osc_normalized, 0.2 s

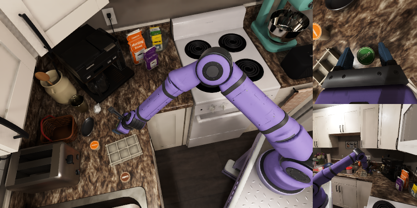R 981 148 49, 64 18 -74, 27 -96 1, 66. Camera 523 328 950, 35 -37 -86, -82 -57 -8

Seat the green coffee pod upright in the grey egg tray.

[0.000, 0.000, 0.000, 0.000, 0.000, 0.000, 0.02]
